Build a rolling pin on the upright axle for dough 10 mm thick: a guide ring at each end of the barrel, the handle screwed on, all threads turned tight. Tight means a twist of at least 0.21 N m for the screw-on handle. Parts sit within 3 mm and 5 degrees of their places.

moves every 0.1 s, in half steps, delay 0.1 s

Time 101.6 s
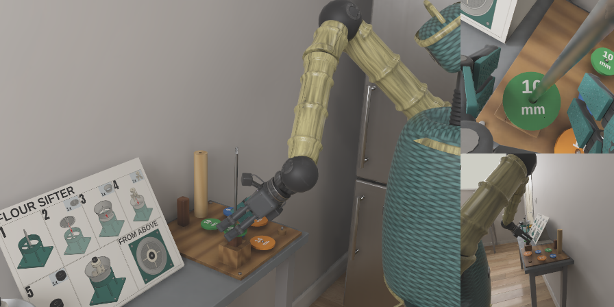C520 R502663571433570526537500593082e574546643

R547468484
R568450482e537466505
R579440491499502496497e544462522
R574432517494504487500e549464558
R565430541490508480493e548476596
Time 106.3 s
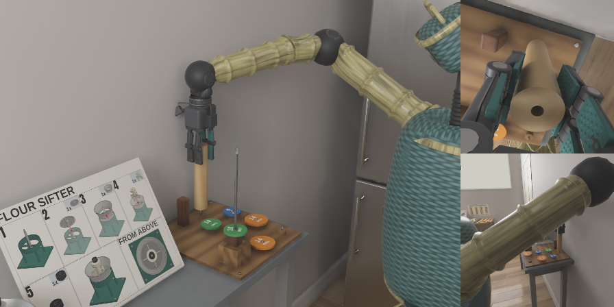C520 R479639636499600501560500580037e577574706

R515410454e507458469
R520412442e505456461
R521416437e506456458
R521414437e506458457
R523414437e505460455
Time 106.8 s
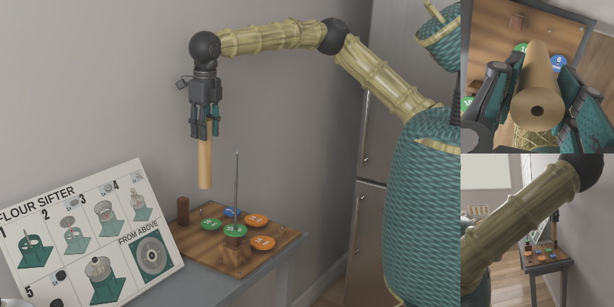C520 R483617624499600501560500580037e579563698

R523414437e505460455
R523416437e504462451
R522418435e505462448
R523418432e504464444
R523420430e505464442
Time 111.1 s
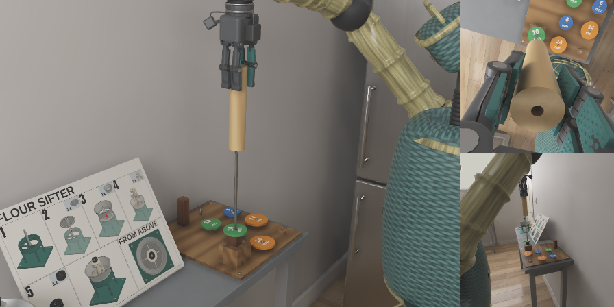C520 R504570571499600500560500580037e583540659

R500520500
R499516498
R501508498
R502502499
hold
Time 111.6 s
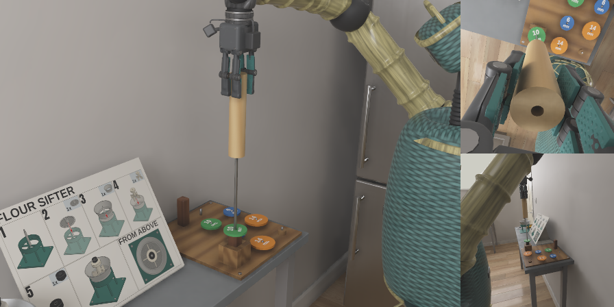C520 R504574571499600501560500580037e583541660

hold
R500524500e493508511
R500552500e487516519
R498582501e484520524
R500598500e482524524
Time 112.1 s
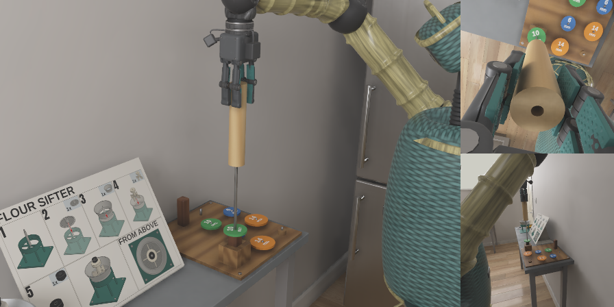C520 R504582571499600501560500580037e581542662

R501604498e480526523
R500606500e479528519
R500604500e478528517
R502602499e477528515
R500582500e480524510
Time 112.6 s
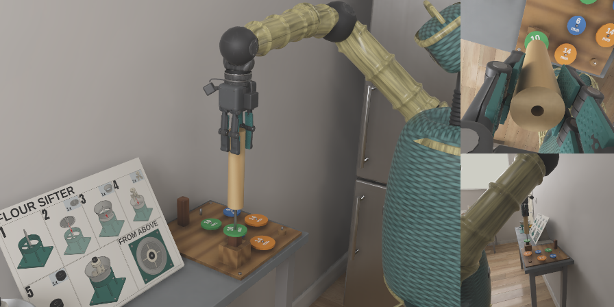C520 R504611571499600501560500580037e576549668

R500562500e485518507
R500538500e490512503
R502522499
R502508499
hold
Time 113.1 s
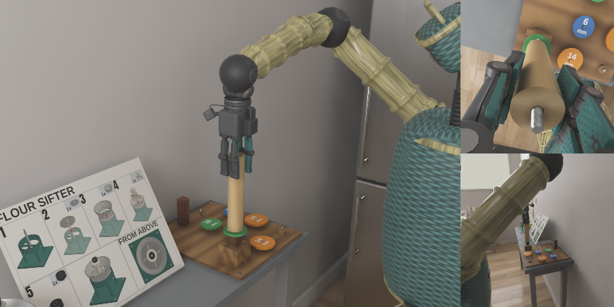C520 R504624571499600501560500580037e572554669

hold
R500498500500500500535
hold
hold
hold
hold
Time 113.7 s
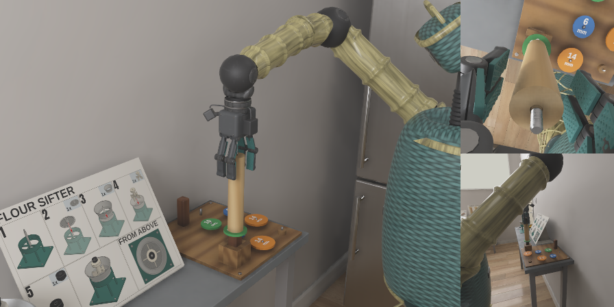C520 R504624571499600500560500580072e572554669

hold
R491476505
R479458513500498500500
R456468534500494500500e492512509
R437500555499492498500e479532521
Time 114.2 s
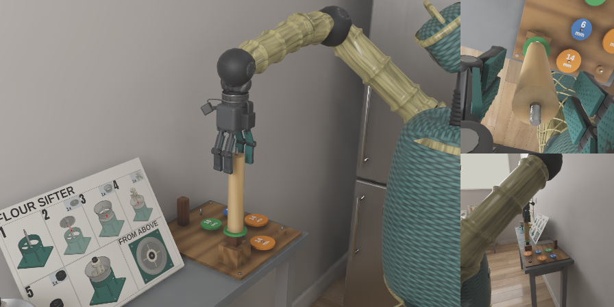C520 R502619572499600500560500580073e573553669

R439538569499490498500e477540536
R461566570500490500500e485540546
R479580569501492502500e491540553
R487586567501494502500e493540554
R491588566500494500500e496540556
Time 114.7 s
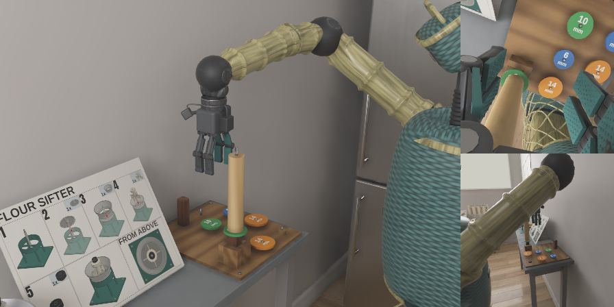C520 R490628587500600500554500584073e569563679

R496588564500494500500e499540552
R498588563500494500500e500540550
R498590561500494500500e498544549
R496592556500494500500e496546543
R496592549500494500500e495546537
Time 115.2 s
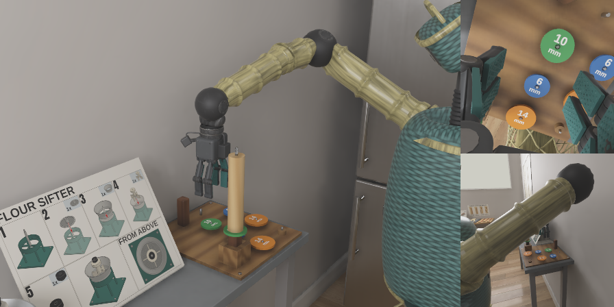C520 R488654606500600500548500588073e568574693

R499580530e492538523
R500564515e491528511
R501536504
hold
hold
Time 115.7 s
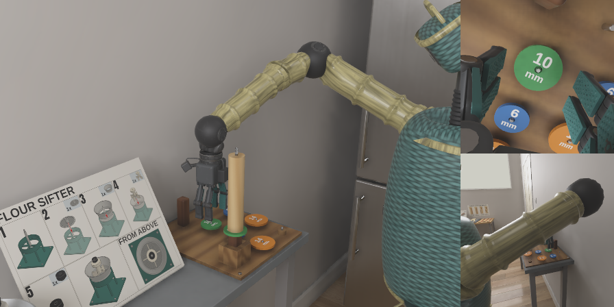C520 R487673614500600500546500589072e566583699

hold
R500516500
R498532501501498502500
R498540501e492518500
R500538500e490520501
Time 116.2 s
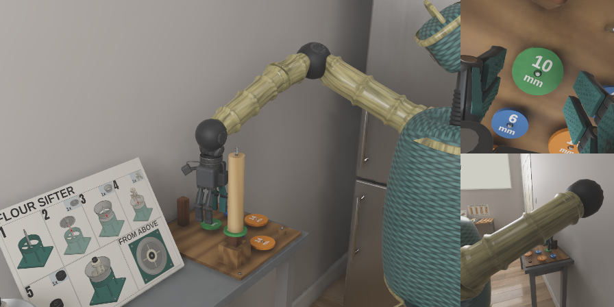C520 R487677614500600500545500589072e566584699

R500530500e492514500
R500518500e496508499
Re498504501
hold
hold
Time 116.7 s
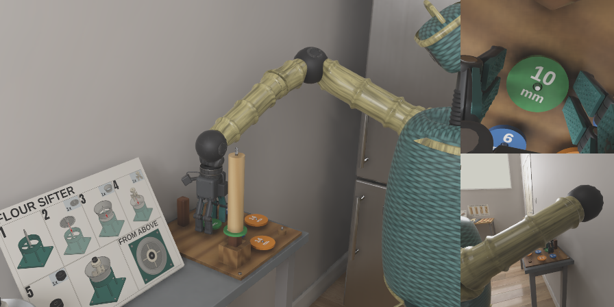C520 R487683614499600500545500589073e564588699

R502500499500500500476
R500500500
R500500500
hold
hold
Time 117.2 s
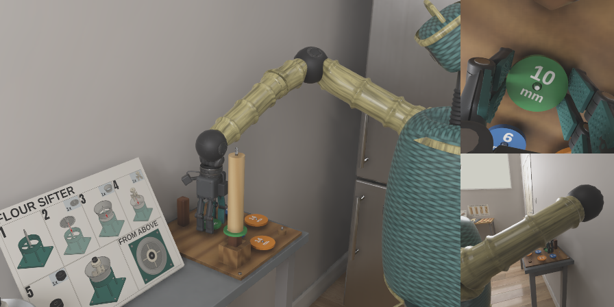C520 R487683614499600500545500589058e564587699

hold
R500484500
R499464498
R501438496e514472498
R503416491e518466497
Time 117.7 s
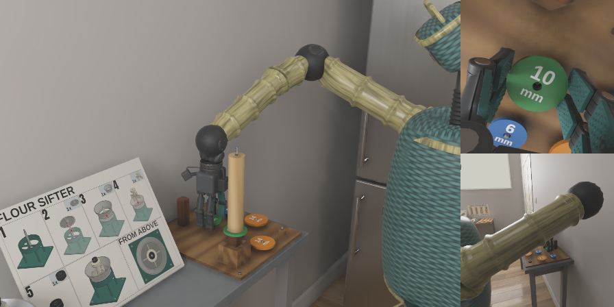C520 R487678614499600500545500589058e565585699

R506402484e518458490
R507394475e518452482
R510394470e516452478
R510394470e516454476
R508392470e516456476
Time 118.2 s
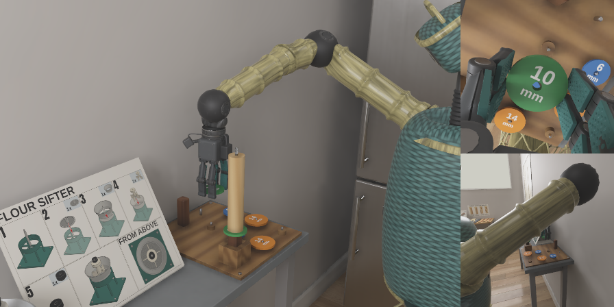C520 R489651608499600500545500589058e570574696

R510394470e515456473
R510396465e515456468
R511398461e512458465
R513402452e511460459
R517408445e509460453
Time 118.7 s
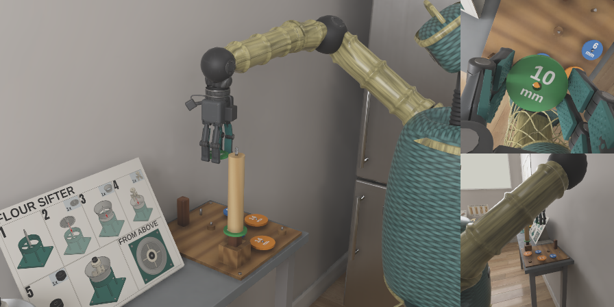C520 R492622599499600500545500589058e574562688

R523420430e505462446
R524434422e501466441
R523458424e498476446
R519480438e496486459
R512494465500500500500e497494478
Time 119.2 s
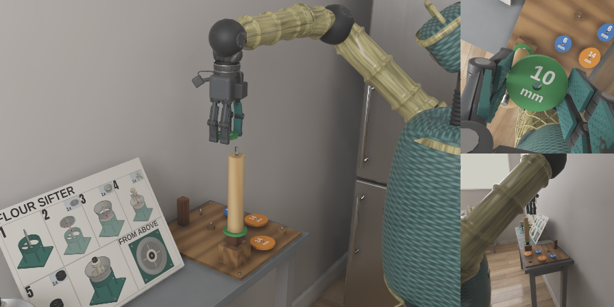C520 R498605580499600500545500589058e575552674

hold
hold
hold
R511500486
R521500473
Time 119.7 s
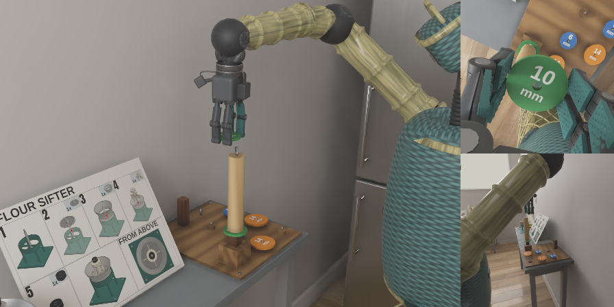C520 R499605577499600500545500589058e575551671

R524504468
R519508473e498498492
R511510486e496504499
R505510494e496504501
R503510497e498504501
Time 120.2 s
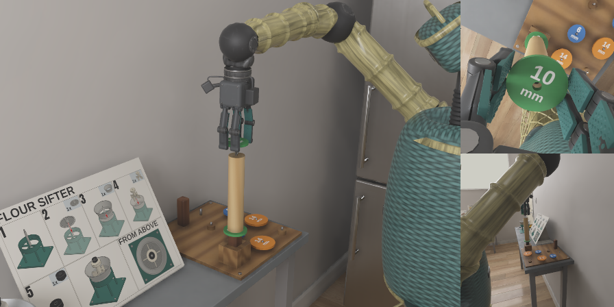C520 R504606571499600501545500589058e575550668

R502510499e499502502
R500512500e499504502
R500510500e497504503
R500506500
hold
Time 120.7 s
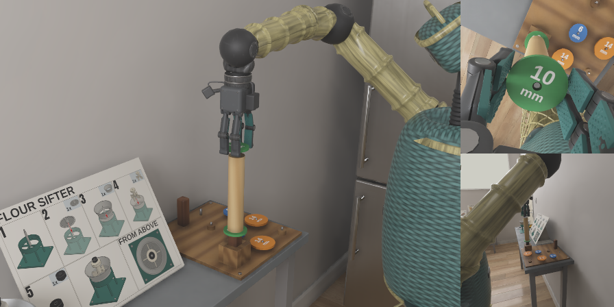C520 R504609571499600500545500589058e575551669

R500500500
hold
R500502500
R500508500
R500516500
R502518499
R502516499
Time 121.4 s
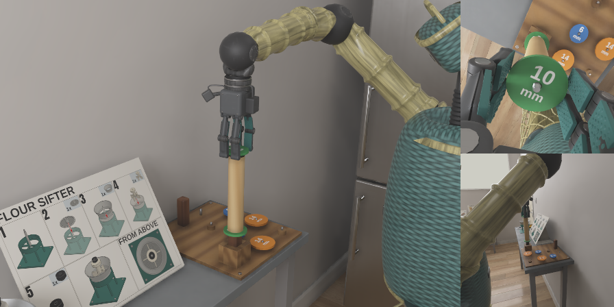C520 R504612571499600500545500589058e574551669

hold
hold
R500500500
hold
R500500500500500500515
hold
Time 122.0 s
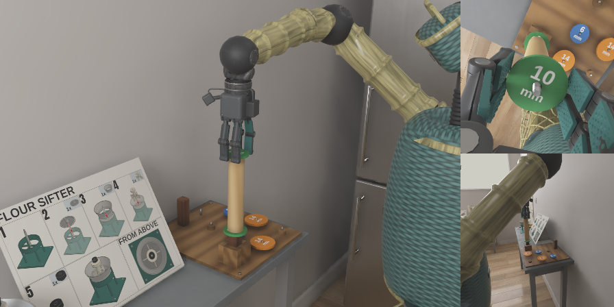C520 R504614571499600500545500589058e574552669

hold
hold
hold
hold
R490478503
R478460511500502500496e501498496
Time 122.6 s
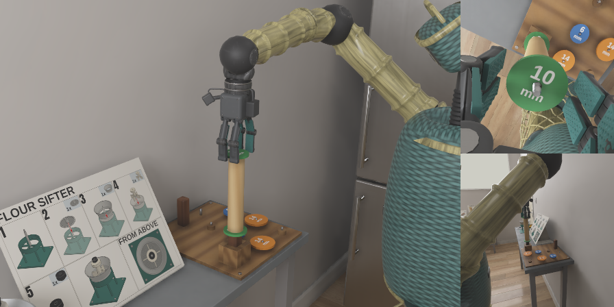C520 R504613571499600500545500589073e574552669

R451462523500504500500e490510495
R424484538500504500495e479520494
R419514552500506500500e476528505
R431540561500506500496e479534519
R446554569500506500500e482536530
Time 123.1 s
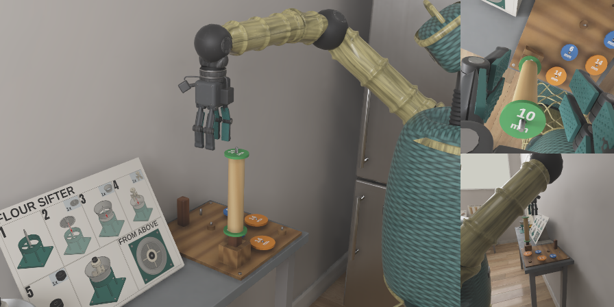C520 R488609580500600500549500587062e571555668

R454564570e486536538
R460570568501504502500e487534541
R465572569501504502495e490536543
R469572570500504500500e492536542
R470572567500504500496e491538540
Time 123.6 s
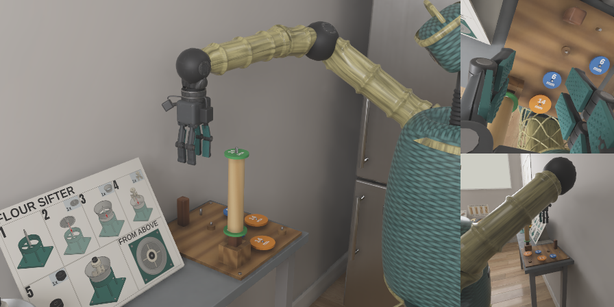C520 R477625597500600500552500586056e567565678

R470572567500504500500e493538538
R472574567500504500500e492540536
R474578560500504500500e491542534
R478582551501504502500e490540528
R486574531e489534518
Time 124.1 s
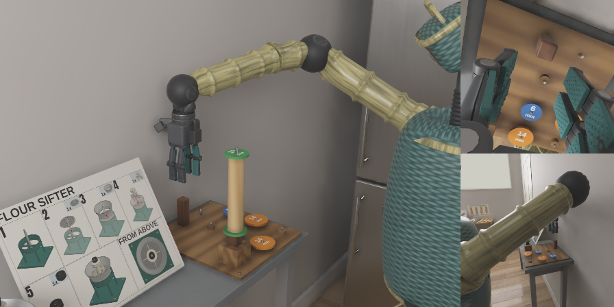C520 R468648617500600499555500583052e564576689

R494558514502500499497e491528511
R499532504500500500500e495514504
Re500500500
hold
hold
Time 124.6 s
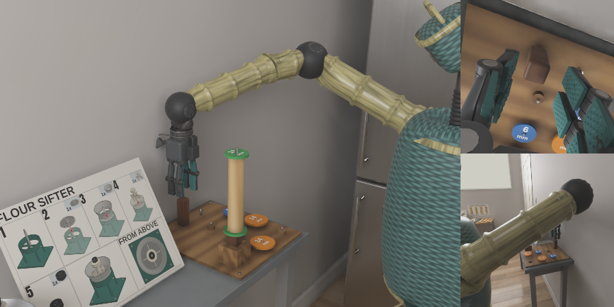C520 R467658620500600500556500583049e562582691

hold
hold
hold
R500516500501506502500
R498536499501510502500e494512502
R499552498501508502500e490522503
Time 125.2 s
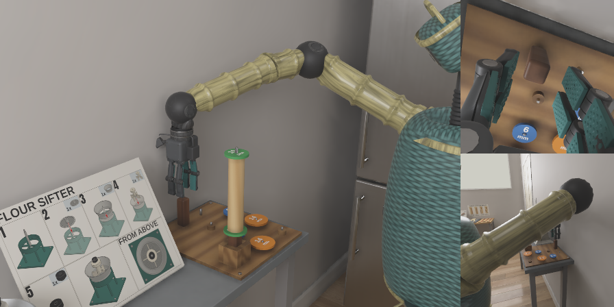C520 R467660620500600500557500582049e562582691

R500556500e490522503
R502548499e490520503
R500536500e492516500
R499522498e496510499
R499510498e498506501
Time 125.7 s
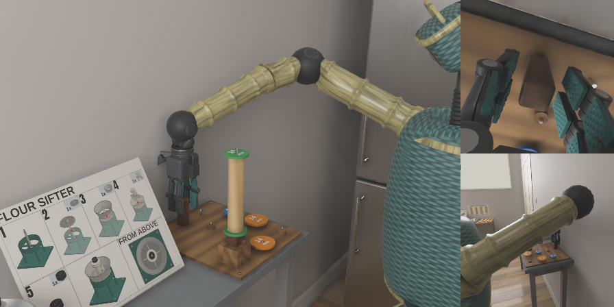C520 R467673620499600500560500580049e560587692

hold
hold
R500500500500500500469
hold
hold
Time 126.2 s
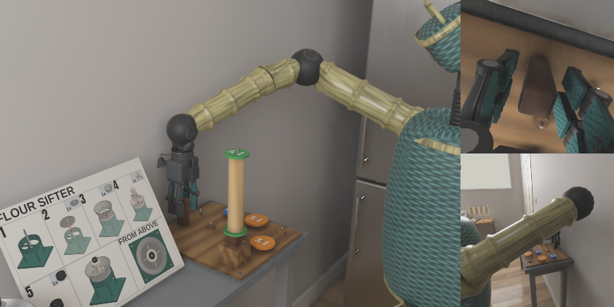C520 R467674620499600500560501580044e560588692

hold
hold
hold
R502484499
R502466499500498500500
R501446498500494500500e508480498
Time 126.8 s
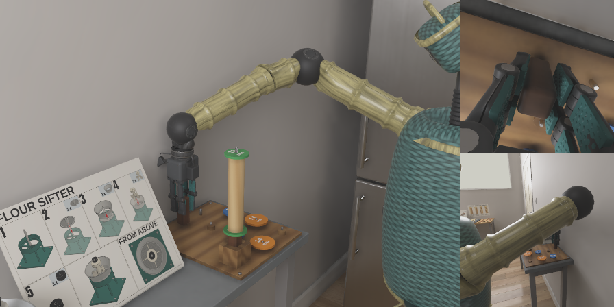C520 R467673620499600500560501580027e560587692

R504434493500490500500e510478497
R513418481502484499500e514466492
R524404468502480499500e517458487
R529398458500478500500e516454485
R530402455499478498500e516458483
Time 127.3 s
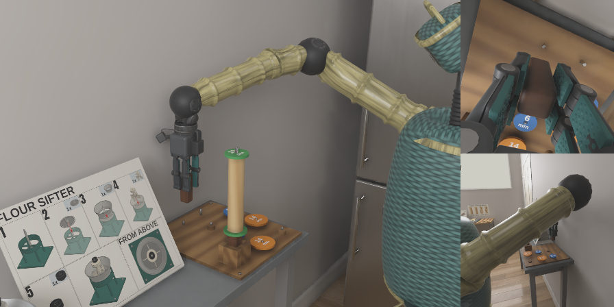C520 R470653616499600501550500586027e564579690

R532404455499478498500e515458479
R532404453500478500500e516460476
R532402453500480500500e515460474
R532402453500482500500e513462473
R534404452499482498500e512462469
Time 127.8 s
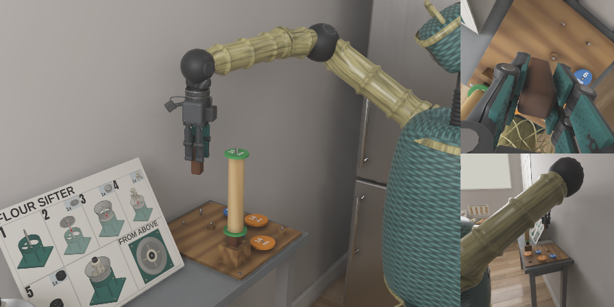C520 R479624602498600500530500595027e568567685

R537408449501482498500e513464467
R540412444500480500500e512464465
R542418437500478500500e512466463
R548426431500476500500e509470460
R551438426499474498500e507474460
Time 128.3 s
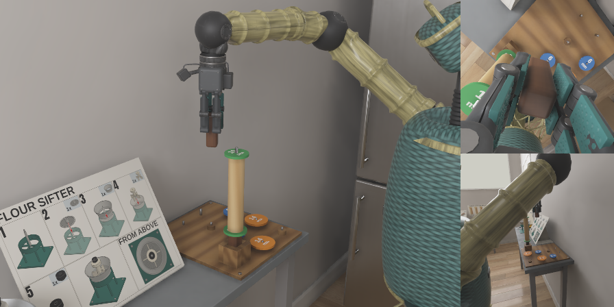C520 R490600587499600500511500599027e572557676

R547458434499476498500e502482466
R538480447500480500500e499490475
R520494471500488500500
R505498490
hold
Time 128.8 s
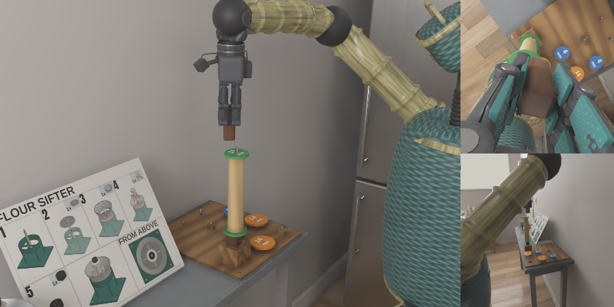C520 R499592574498600501494499600027e573553668

R500500500
R504500499
R510502493
R517504488
R521506485
